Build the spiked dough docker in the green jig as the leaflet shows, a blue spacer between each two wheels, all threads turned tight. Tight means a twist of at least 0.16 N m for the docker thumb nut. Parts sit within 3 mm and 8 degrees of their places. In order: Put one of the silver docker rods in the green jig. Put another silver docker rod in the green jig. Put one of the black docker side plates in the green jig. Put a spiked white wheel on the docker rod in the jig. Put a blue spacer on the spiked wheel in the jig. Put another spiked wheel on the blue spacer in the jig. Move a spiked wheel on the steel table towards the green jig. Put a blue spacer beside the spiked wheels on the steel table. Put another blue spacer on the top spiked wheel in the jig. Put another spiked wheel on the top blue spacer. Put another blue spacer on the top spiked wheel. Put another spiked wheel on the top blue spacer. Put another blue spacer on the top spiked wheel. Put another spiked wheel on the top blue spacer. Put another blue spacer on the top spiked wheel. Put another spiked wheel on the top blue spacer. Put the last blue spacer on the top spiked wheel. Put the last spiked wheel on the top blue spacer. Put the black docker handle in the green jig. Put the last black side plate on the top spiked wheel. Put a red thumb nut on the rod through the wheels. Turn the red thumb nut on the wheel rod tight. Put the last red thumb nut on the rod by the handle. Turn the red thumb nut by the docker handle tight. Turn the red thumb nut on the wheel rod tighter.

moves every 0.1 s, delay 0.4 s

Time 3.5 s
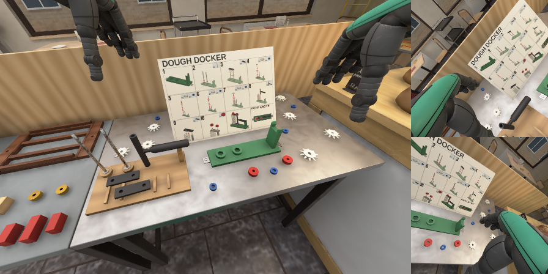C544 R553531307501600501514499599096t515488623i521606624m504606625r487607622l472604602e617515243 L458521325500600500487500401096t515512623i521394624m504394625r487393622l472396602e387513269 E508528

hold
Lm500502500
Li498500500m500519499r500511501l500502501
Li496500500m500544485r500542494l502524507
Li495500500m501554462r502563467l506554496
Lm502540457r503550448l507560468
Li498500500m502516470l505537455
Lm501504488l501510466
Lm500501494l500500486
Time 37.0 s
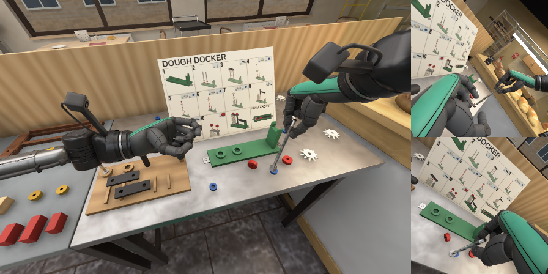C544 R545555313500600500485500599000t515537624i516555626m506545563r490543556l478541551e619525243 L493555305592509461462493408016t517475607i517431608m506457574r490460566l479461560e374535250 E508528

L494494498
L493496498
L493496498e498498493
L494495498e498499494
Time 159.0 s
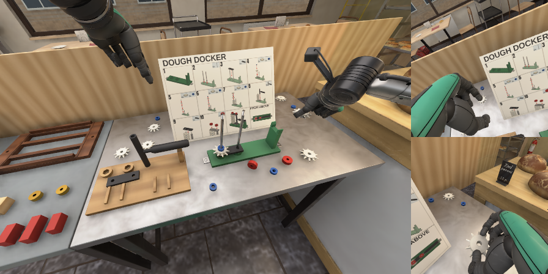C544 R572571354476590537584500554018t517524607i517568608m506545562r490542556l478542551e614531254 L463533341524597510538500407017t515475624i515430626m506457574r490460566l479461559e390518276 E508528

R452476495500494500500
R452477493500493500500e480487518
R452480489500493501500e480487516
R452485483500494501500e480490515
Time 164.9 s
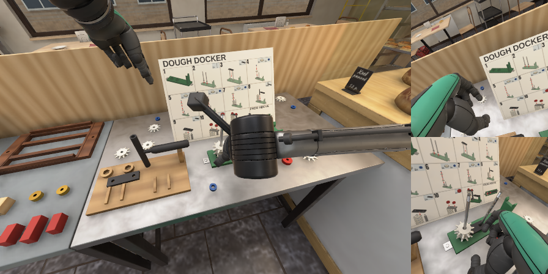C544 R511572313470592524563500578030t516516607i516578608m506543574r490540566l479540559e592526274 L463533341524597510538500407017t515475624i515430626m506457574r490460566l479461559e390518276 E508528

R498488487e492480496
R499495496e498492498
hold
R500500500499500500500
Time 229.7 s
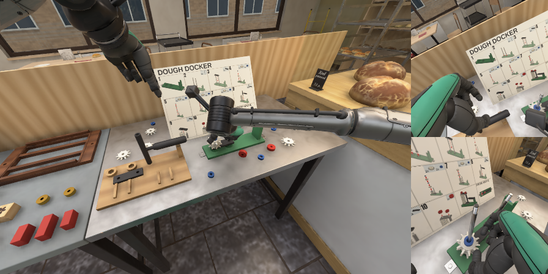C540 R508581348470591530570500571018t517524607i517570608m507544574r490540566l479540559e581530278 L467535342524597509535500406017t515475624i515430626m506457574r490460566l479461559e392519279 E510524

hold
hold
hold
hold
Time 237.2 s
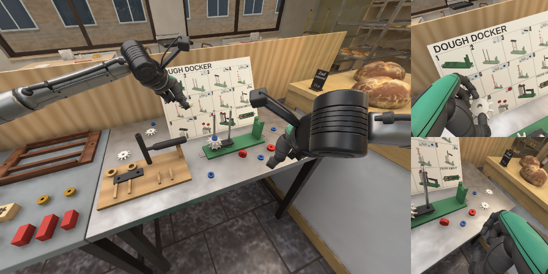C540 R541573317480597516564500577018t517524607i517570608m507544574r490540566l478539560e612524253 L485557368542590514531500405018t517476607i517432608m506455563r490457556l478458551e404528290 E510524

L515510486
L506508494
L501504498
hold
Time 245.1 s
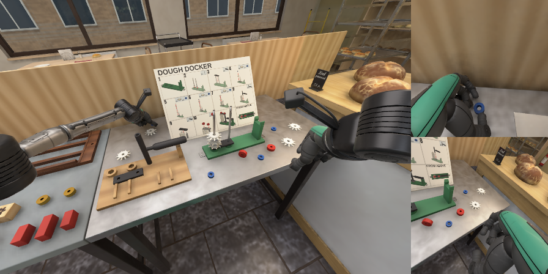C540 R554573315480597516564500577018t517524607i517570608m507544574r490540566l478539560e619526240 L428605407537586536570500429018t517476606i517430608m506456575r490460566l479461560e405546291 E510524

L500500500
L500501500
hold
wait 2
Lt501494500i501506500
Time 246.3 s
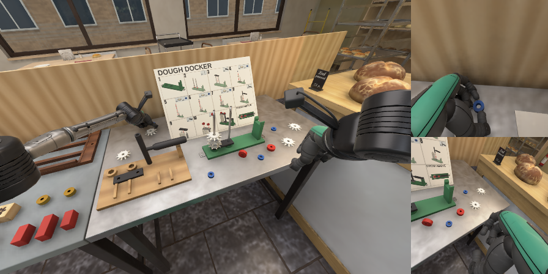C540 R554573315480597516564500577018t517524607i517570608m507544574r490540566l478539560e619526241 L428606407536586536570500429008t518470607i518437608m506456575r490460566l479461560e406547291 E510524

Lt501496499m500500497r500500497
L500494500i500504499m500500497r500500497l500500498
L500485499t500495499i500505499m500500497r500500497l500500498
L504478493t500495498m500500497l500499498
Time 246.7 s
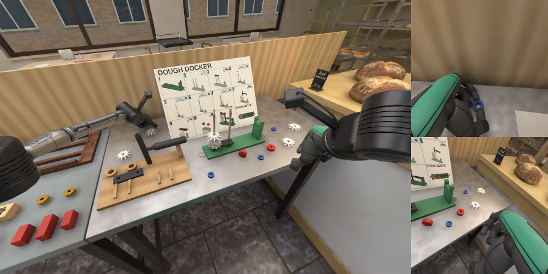C540 R554573315480597516564500577018t517524607i517570608m507544574r490540566l478539560e619526241 L428606407536586536570500429007t517469605i518437607m506456571r490460563l479461557e406547291 E510524

L510477482i501505498m500500497r500499497l500499498e482486489
L514478470
L518479461t500494498i501506498m500499498l500499499
L522479457
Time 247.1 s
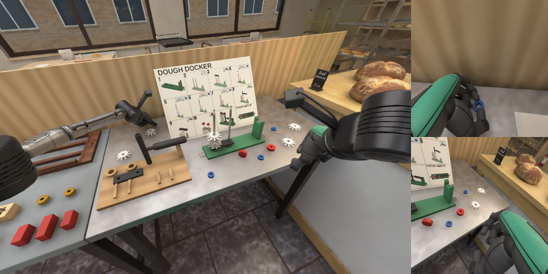C540 R554573315480597516564500577018t517524607i517570608m507544574r490540566l478539560e619526240 L428602406536586536570500429007t518469606i518437607m506456567r490460559l479461554e404545290 E510524

L523479456m500499498r499499499l500499499
L523479456
L523480456
L524479457t501494497r500498499l500499499e489491488
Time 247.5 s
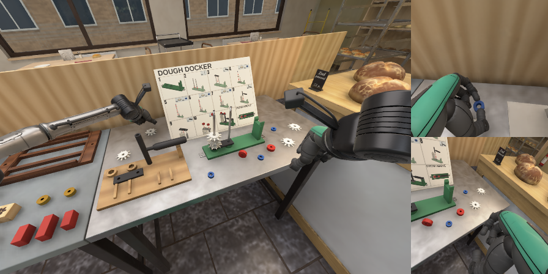C540 R554573315480597516564500577018t517524607i517570608m507544574r490540566l478539560e619526241 L435593393536586537571501429007t517469606i518437608m506456564r490459557l479460552e393540282 E510524

L526479459e493490492
L531478464
L538477471
L543478479
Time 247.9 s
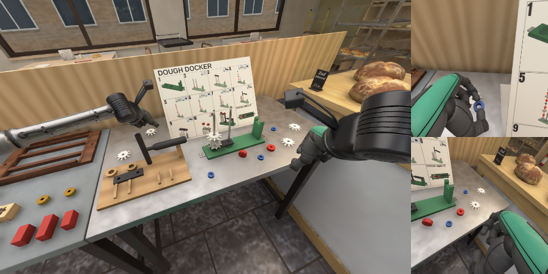C540 R554573315480597516564500577018t517524607i517570608m507544574r490540566l478539560e619526241 L444584375536585537571501429007t517469607i518438608m506455562r490459556l478459551e387537275 E510524

L547478487
L549478492e529490528
L549478494e535488529
L548478495e537488527
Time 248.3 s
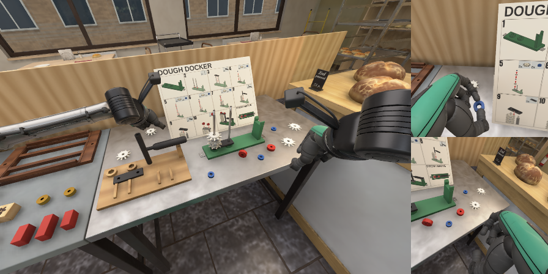C540 R554573315480597516564500577018t517524607i517570608m507544574r490540566l478539560e619526241 L458575361537585537571500429007t518469607i518438608m506455562r490457556l478458550e389535278 E510524

L548479495e540489525
L548479496e541489522
L546480495e540489518
L538487496e533492513
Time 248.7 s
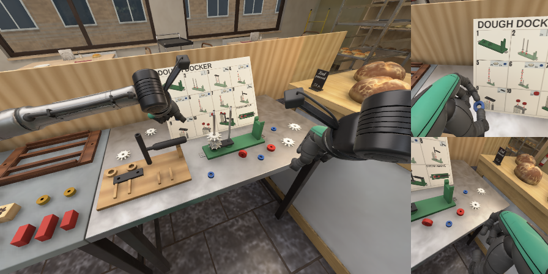C540 R554573315480597516564500577018t517524607i517570608m507544574r490540566l478539560e619526241 L478565358537586537571500429007t518469607i518438608m506455562r490457556l478458550e403531290 E510524

L526497497
L514503498
R499499500
hold
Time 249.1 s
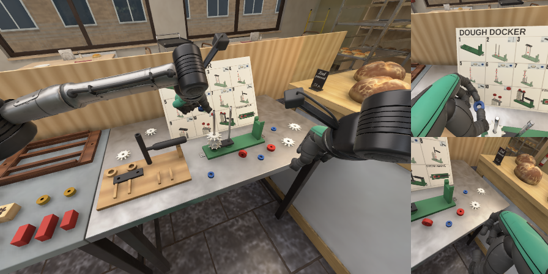C540 R554573315480597516564500577018t517524607i517570608m507544574r490540566l478539560e619526241 L498557356537586537571500429007t518469606i518438608m506455562r490457556l478458550e419526298 E510524

hold
L500500500
L500502501
L500503502
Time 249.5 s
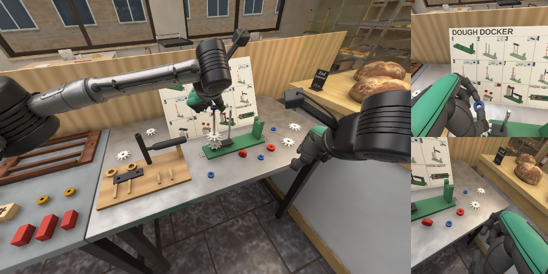C540 R553573315480597516564500577018t517524607i517570608m507544574r490540566l478539560e619526241 L504558355537586537571500429007t518469606i518438608m506455562r490457556l478458550e422526299 E510524

L499504502
L500505501
L500506500
L500506499
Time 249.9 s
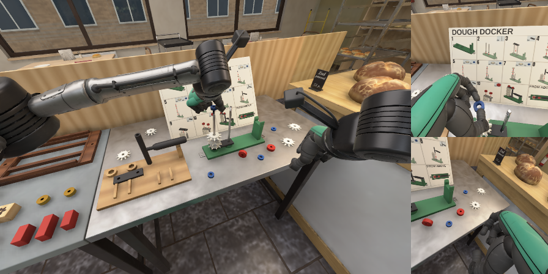C540 R553573315480597516564500577018t517524607i517570608m507544574r490540566l478539560e619526241 L503558356537585537571500429007t518469606i518438608m506455562r490457556l478458550e422527299 E510524

L499504499
hold
L500500500
hold
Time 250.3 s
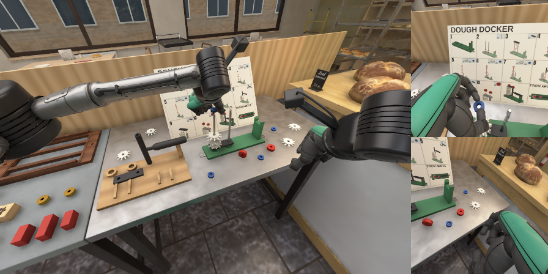C540 R553573315480597516564500577018t517524607i517570608m507544574r490540566l478539560e619526241 L503561356537585537571500429007t518469606i518438608m506455562r490457556l478458550e422528299 E510524

hold
L500514500
L500530500
L500542500e499515501
L500544500e501515501
L499537500e500514500
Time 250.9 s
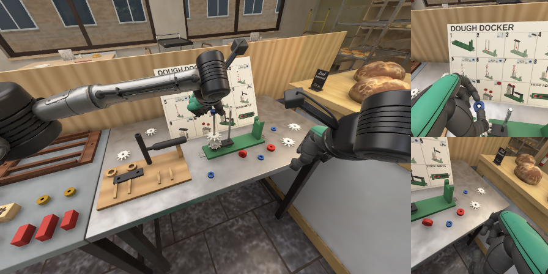C540 R553573315480597516564500577018t517524607i517570608m507544574r490540566l478539560e619526241 L503562356537585537571500429007t518469606i518438608m506455562r490457556l478458550e422529299 E510524

L499525499
L500512499
hold
L500500500
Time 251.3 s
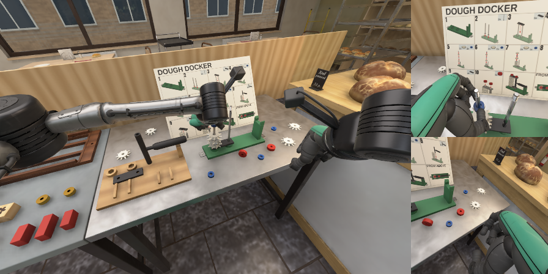C540 R553572314480597516564500577018t517524607i517570608m507544574r490540566l478539560e619526240 L503579356537586537571500429007t518469606i518438608m506455562r490457556l478458550e422536299 E510524

hold
Lt500496498i501504497
Lt500499499i500502499
Lt500501500i500499500
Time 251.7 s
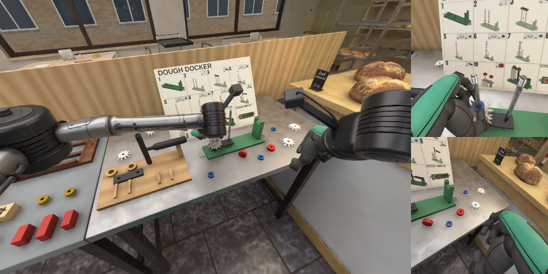C540 R553573315480597516564500577018t517524607i517570608m507544574r490540566l478539560e619526241 L503584356537585537571500429007t518469606i518438608m506455562r490457556l478458550e422537299 E510524

Lt500501500
Lt500502500i500497500
Lt499506500i499494500m500501504r500502504l500502503
Lt499511500i499489500m500501506r500501504l500501503
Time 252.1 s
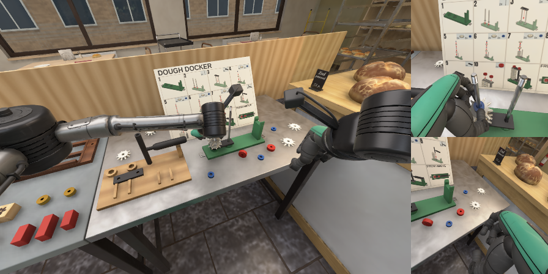C540 R553573315480597516564500577018t517524607i517570608m507544574r490540566l478539560e619526241 L503584356537585537570500429008t517469606i518437608m506455562r490457556l478458550e422537299 E510524

Lt498512502i498488500m500500506r500502507l501502505
Lt498508501m500500506l501501503
Lt499504500m500500505r500500503
Lm500501504r500500502l500500502
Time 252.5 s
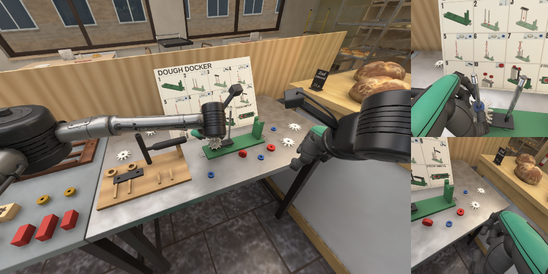C540 R553573315480597516564500577018t517524607i517570608m507544574r490540566l478539560e619526241 L503584356537585537571500429017t517476606i517431608m506456566r490458559l478459553e422537299 E510524

Lr500500502
Lt501500500r500500502
Lm500500501r500500502l500500502
hold
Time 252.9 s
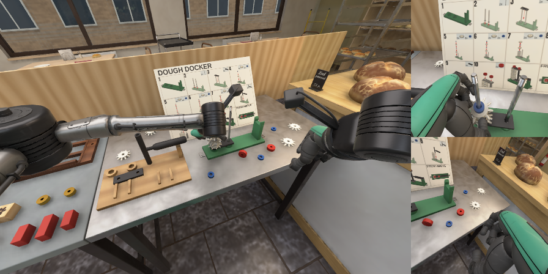C540 R553573315480597516564500577018t517524607i517570608m507544574r490540566l478539560e619526241 L503584356537585537571500429030t515484607i516422608m506457573r490459564l478460557e422537299 E510524

L500499500l501500501
L499497500l501500501
L497489497
L492482495
L476484498499500501500
L460490503499501501500e464493485
L449496506499501501500e457495479
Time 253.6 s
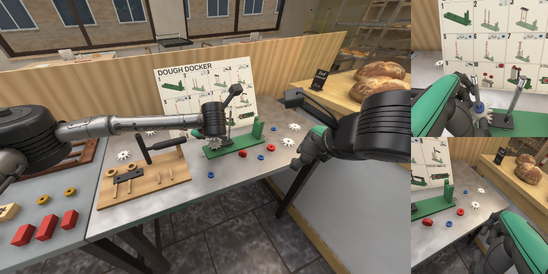C540 R553573315480597516564500577018t517524607i517570608m507544574r490540566l478539560e619526241 L503583356537585537570500429029t516484607i516422608m506457574r490459566l479461559e421537299 E510524

L445498506499501501500e457498475
L445500507498501501500e459500473
L445501510498501501500e463500472
L447503515499501502500e469501473
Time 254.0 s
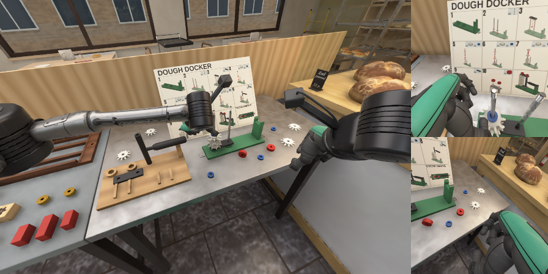C540 R553573315480597516564500577018t517524607i517570608m507544574r490540566l478539560e619526241 L491577356536586536570500429029t516484607i516422608m506457574r490459566l479461560e408534293 E510524

L449505521499502502500e477502477
L452510527e485503484
L456513532499501501500e491504490
L459514535499501501500e497504497
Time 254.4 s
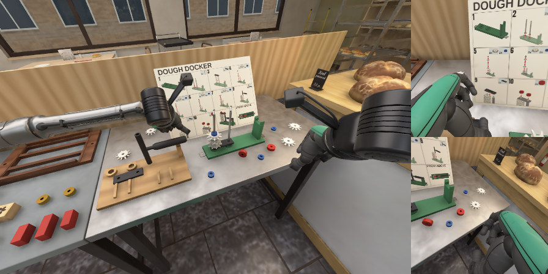C540 R553572314480597516564500577018t517524607i517570608m507544574r490540566l478539560e619526240 L468578360535587533569500428029t516484607i516422608m506457574r490459566l479461560e392534282 E510524

L460515536499501501500e501503501
L462517534500501502500
L467519531500501502500
L478525521
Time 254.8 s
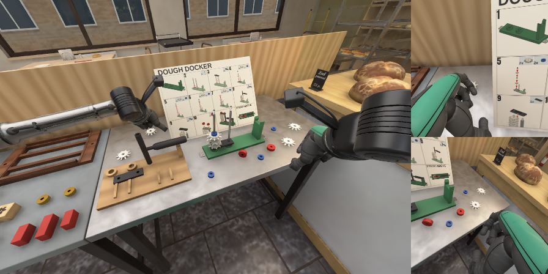C540 R553573315480597517564500577018t517524607i517570608m507544574r490540566l478539560e619526241 L448583372534589530567500426029t516484607i516422608m506457574r490459566l479461560e388536277 E510524

L489525511
L497517503
L500506500
hold
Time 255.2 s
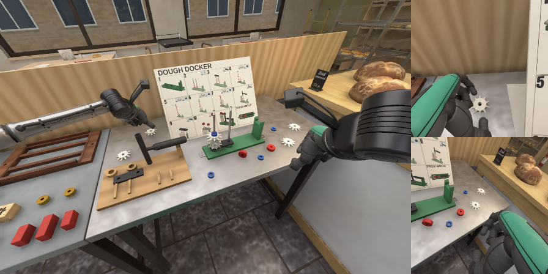C540 R553573315480597517564500577018t517524607i517570608m507544574r490540566l478539560e619526241 L432591385533590528566500425029t516484607i516422608m506457574r490459566l479461560e390538279 E510524

hold
hold
hold
L499507505
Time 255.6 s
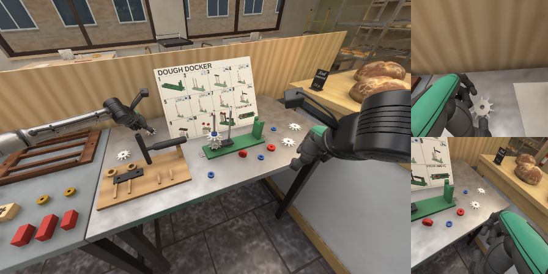C540 R553573315480597516564500577018t517524607i517570608m507544574r490540566l478539560e619526241 L431597387533590529566500425029t516484607i516422608m506457574r490459566l479461560e391540280 E510524

L498515509
L498519507
L499516503
L500508500
hold
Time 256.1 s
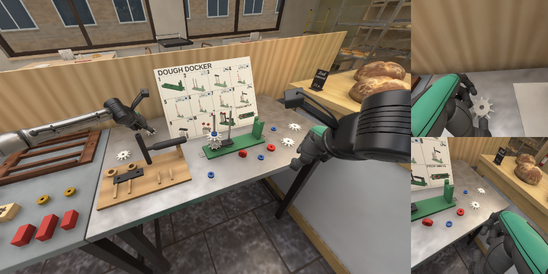C540 R553573315480597517564500577018t517524607i517570608m507544574r490540566l478539560e619526241 L431599388533590529566500425029t516484607i516422608m506457574r490459566l479461560e392541281 E510524

hold
hold
L500500500t500496499i500502499
Lt501490500i501507500
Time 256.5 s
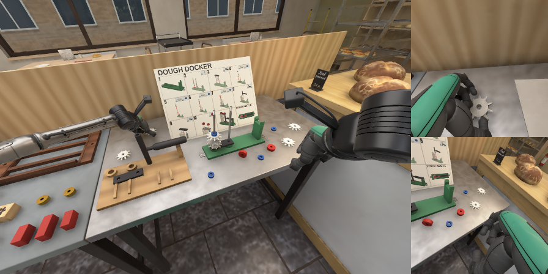C540 R553573315480597516564500577018t517524607i517570608m507544574r490540566l478539560e619526241 L430604389533590529566500425029t516484607i516422608m506457574r490459566l479461560e393543282 E510524

Lt501490500i501509500
Lt500499499i500502499m500500499r500500499l500500499
Lt499504500i500501500m500499500r500501500l500501500
Lt499506500i500501500
Lt500501500i501505500m500500499r500500499l500500499
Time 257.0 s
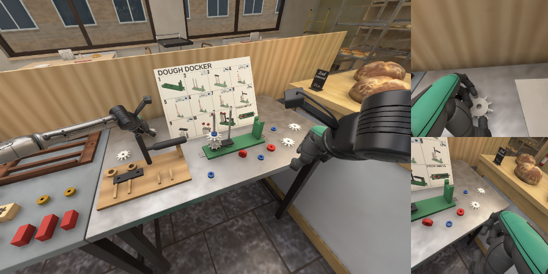C540 R553573315480597516564500577018t517524607i517570608m507544574r490540566l478539560e619526241 L430604389533590529566500425021t517478607i516427608m506457574r490459566l479461560e393543282 E510524

Lt500498500i500502500m500501500r500499500l500499500
Lt501495500i500503500
Lt501495500m500500501l500500501
Lt501496500
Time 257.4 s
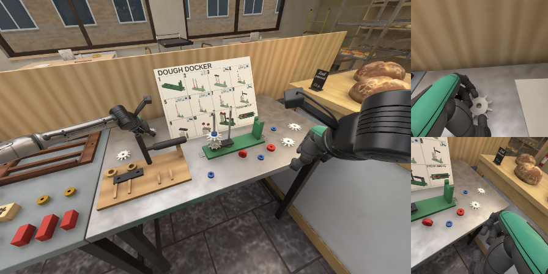C540 R553573315480597516564500577018t517524607i517570608m507544574r490540566l478539560e619526241 L430604389533590529566500425022t516480607i517430608m506456574r490460566l479461559e393543282 E510524

Lt500499499r500500499
Lt500497498i501505498m500500497r500500497l501500498
Lt500495497i501507497
L500498500m500500497r500500497l501499497
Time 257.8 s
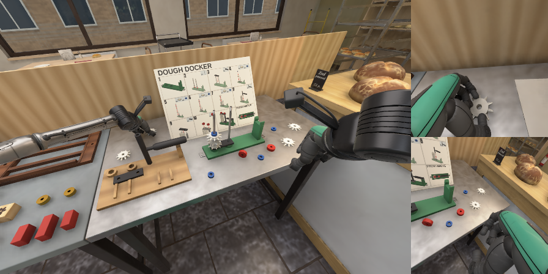C540 R553573315480597516564500577018t517524607i517570608m507544574r490540566l478539560e619526241 L430604389533590529566500425017t517477607i517432608m506457574r490459566l478461560e393543282 E510524

L500489500t500493498i502508497m500500497r500500497e499493500
L501478498i501508497m500500497r500500497l501500498
L505469492m500500497r500500497l500500498
L510464486
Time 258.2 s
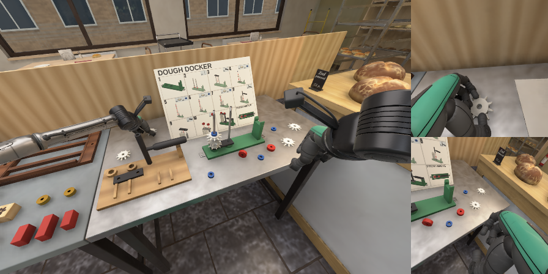C540 R553573315480597516564500577018t517524607i517570608m507544574r490540566l478539560e619526241 L430604389533590529566500425017t517476607i517432608m506457572r490459564l479461558e393543282 E510524

L514458481m500500497r500500497l500500498
L518454478500501500500
L519452477m500500497r500499497l500499498e493485492
L519451477499502500500e495484494
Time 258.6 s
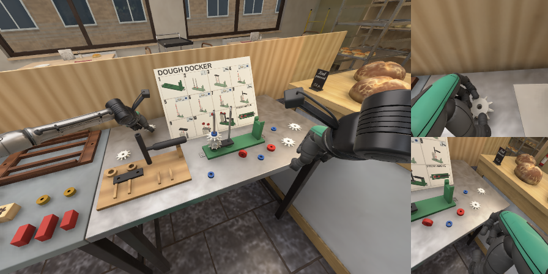C540 R553573315480597516564500577018t517524607i517570608m507544574r490540566l478539560e619526241 L432594387533590529566500425017t517476607i517432608m506456568r490459560l479460555e391538280 E510524

L520452476e498486497
L523455476t499493497m500499498r499499499l500499499e500488499
L531461477500501500500e506487505
L540470479
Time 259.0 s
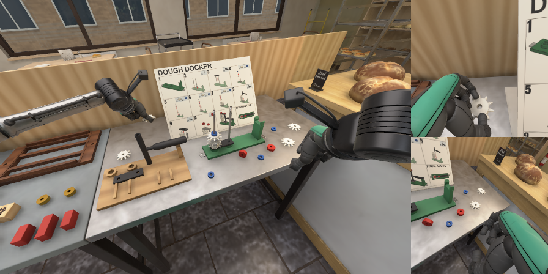C540 R553573315480597516564500577018t517524607i517570608m507544574r490540566l478539560e619526241 L439575378533590529566501424017t517477607i517432608m506456565r490459557l479459553e387533276 E510524

L549481482499502500500
L553492485
L555497488e528491524
L555500488500501500500e530491523
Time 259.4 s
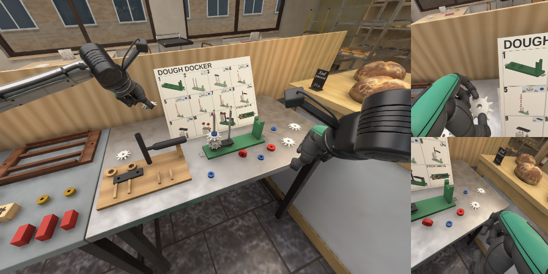C540 R554573315480597517564500577018t517524607i517570608m507544574r490540566l478539560e619526241 L450558369533590529564501423018t517476607i517432608m506456563r490458556l478458551e390528278 E510524

L555499488e534493523
L554499488500501500500e538493522
L552500489e538493519
L548501490500501499500
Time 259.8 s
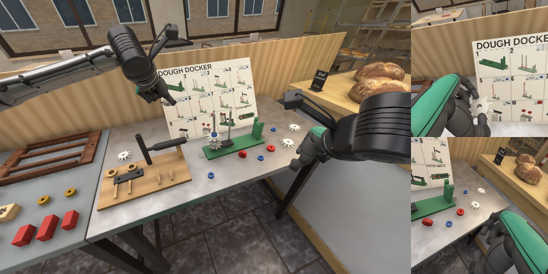C540 R553573315480597516564500577018t517524607i517570608m507544574r490540566l478539560e619526241 L473554363534590528563500423018t516476607i517432608m506455563r490458556l478458551e401524288 E510524

L536505492
L521510495500501500500
L509508498
hold
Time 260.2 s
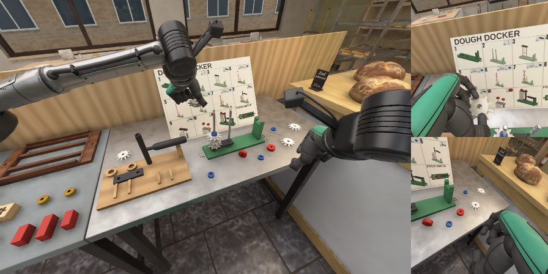C540 R553573315480597516564500577018t517524607i517570608m507544574r490540566l478539560e619526241 L495554358534590528562500422018t516476607i517432608m506455563r490458556l478458551e417522296 E510524

hold
hold
hold
L499500499
